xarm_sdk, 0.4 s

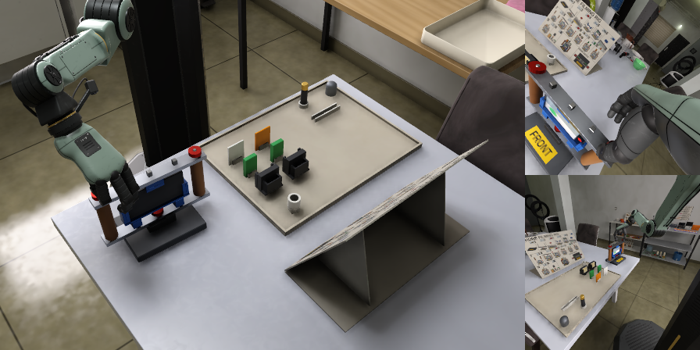R 693 -6 956, 0 0 -100, 66 75 0, 56, tips 21 15 149, 31 91 150, 8 90 150, -13 48 80. Base. Camera 1455 265 1778, -70 3 -71, 4 100 1
arm.set_servo_cartesian([692.8, -5.8, 956.4, -180.0, -0.3, 138.5])
arm.set_gripper_position(415)
arm.move_thumb(21.4, 15.3, 148.9)
arm.move_index(30.7, 90.7, 149.8)
arm.move_middle(8.0, 90.5, 149.8)
arm.move_ring(-13.3, 48.2, 79.8)
base.move(0.0, 0.0, 0.0)

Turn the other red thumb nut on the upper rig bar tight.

arm.set_servo_cartesian([717.9, -4.4, 956.7, -180.1, -0.3, 138.5])
arm.set_gripper_position(332)
arm.move_thumb(18.1, 27.1, 147.6)
arm.move_ring(-13.3, 48.1, 79.2)
base.move(0.0, 0.0, 0.1)
